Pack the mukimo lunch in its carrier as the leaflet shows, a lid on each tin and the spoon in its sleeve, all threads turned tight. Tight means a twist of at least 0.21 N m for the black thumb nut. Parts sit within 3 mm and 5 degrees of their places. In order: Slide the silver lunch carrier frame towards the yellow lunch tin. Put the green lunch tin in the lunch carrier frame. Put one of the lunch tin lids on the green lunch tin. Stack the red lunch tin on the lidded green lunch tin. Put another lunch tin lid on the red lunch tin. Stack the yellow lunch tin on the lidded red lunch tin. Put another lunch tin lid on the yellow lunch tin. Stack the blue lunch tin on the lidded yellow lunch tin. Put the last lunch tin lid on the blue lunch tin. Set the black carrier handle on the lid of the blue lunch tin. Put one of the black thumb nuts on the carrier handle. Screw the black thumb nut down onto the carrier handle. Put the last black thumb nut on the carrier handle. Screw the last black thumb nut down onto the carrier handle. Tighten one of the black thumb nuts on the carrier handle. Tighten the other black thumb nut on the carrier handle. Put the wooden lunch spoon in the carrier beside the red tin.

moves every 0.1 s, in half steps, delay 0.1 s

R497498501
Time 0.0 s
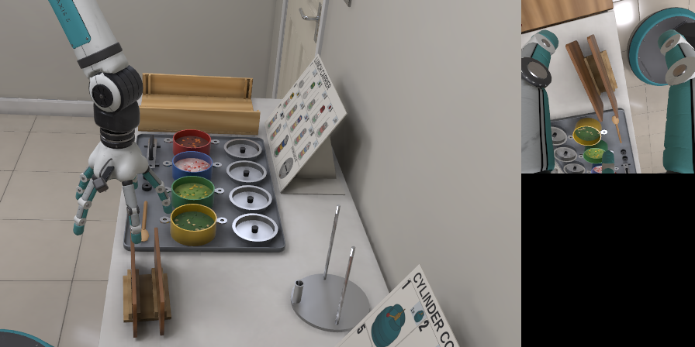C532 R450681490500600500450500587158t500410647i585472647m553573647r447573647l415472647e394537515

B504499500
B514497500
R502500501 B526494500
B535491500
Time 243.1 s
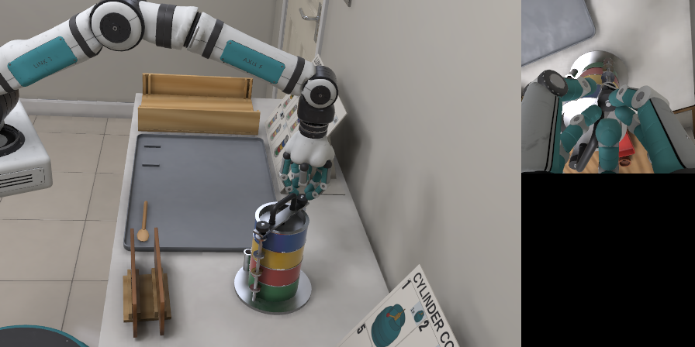C532 R541693536500600500546500411032t500466647i515495646m510513646r513483593l484496647e442606539

R497512501500518500500
R497506501500572500500i501500501m500500501l500499500
R498506499500602500500i502501501m499501501
R497506498500610500500i504503502m498503502l501496500
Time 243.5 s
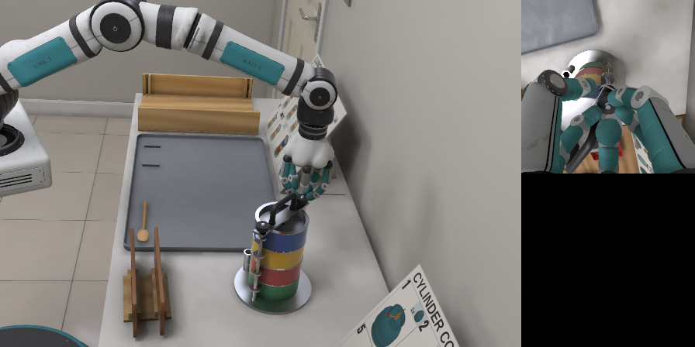C532 R542694536500600500540500408032t500466647i514494646m511512646r513483593l484497646e443606540

R497508498502610501500i505505502m496504502l502494501
R496508500502610501500i505505502m496506502l503492501
R496506500500604500500i500500499m494508502l502493501
R495500501500566500500i497498499m494510501l501494501
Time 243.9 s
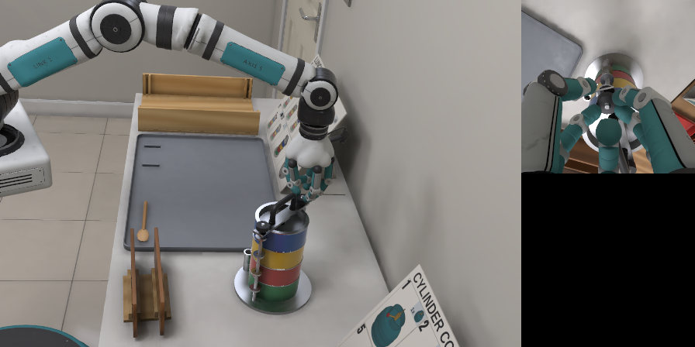C532 R542694536500600500462500407031t500466647i519498648m510511647r513483593l485495647e443606539

R499494502500526500500i497497499m503497498l499500500
R500492500i498498499m505494498l497504500
Ri498498499m506493498l498505500
Ri499499500m502498500
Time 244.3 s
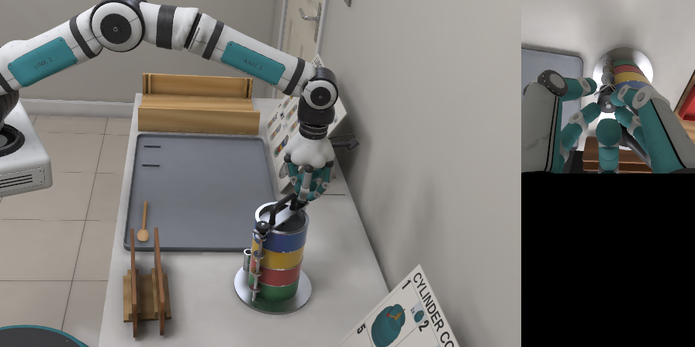C532 R542693536500600500437500422032t500466647i516496647m509514647r513483593l485494647e443606539

Rm499500500
R497494501l501499500
R497472501m499501500
R497448498500492500500
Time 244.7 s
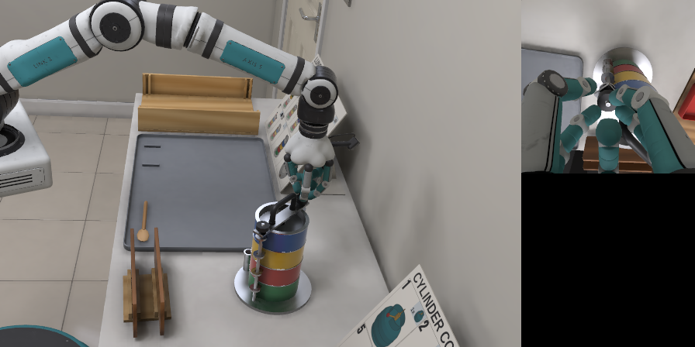C532 R541693536500600500437500423032t500466647i515495647m510512646r513483593l484495647e442606539

R490444490500458500500
R483456481500420500500
R480472479500402500500
R481482477500400500500
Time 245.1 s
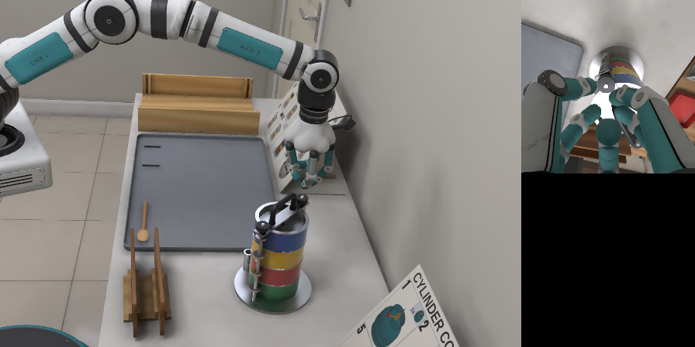C532 R540683534500600500463500407032t500466647i515495647m510513646r513483593l485495647e439602539

R481490477500400500500
R481490477500398500500
R481492477500398500500
R481494477500398500500
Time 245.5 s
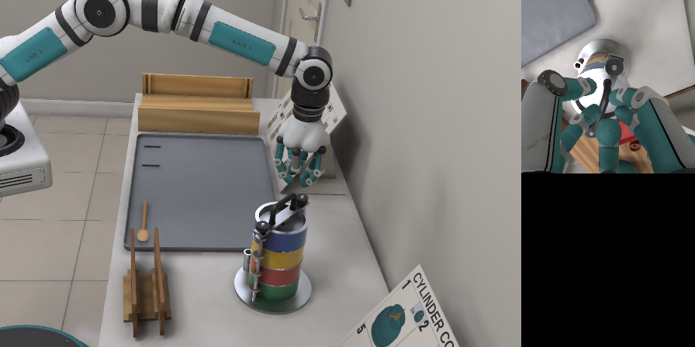C532 R536680529500600500536500407032t500466647i515495647m510513646r513483593l485495647e436598537

R481496477500400500500
R481496477500400500500
R481496477500398500500
R480498479499398502500
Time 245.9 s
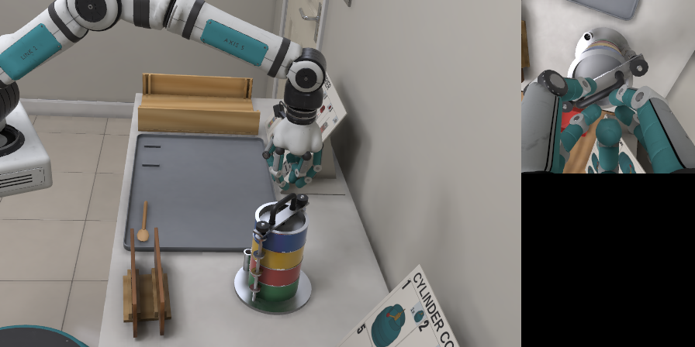C532 R533680524501600500590500457032t500466647i515495647m510513646r513483593l485495647e433595535

R480498479500398500500
R481498477500398500500
R481498477500400500500
R481500477498400499500
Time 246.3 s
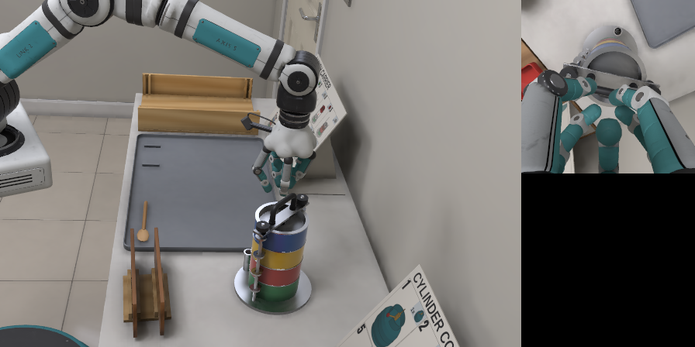C532 R529680519500600501595500531032t500466647i515495647m510513646r513483593l485495647e431593533

R481500477498398499500
R478502478500398500500
R480504479500398500500
R481506477500398500500
